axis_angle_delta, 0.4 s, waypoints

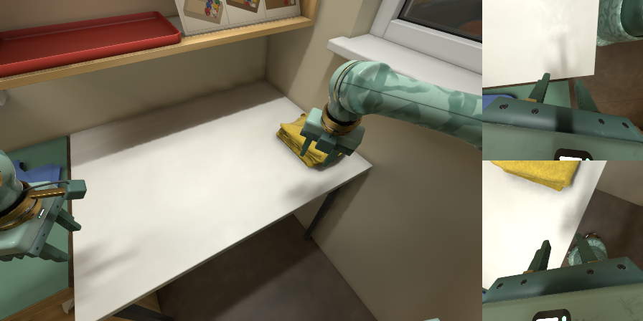R 482 -245 936, 18 1 -98, -60 -79 -12, 49. L 361 299 912, -1 1 -100, -100 0 1, 48. Base. Head -9 49. Camera 165 -12 1317, 65 -10 -75, -15 -99 0

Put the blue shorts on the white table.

right position: -0.5 2.2 0.3; rotation: 0.17 0.47 0.87 6.4
left position: 0.0 0.0 0.0
base: 0.0 0.0 0.0
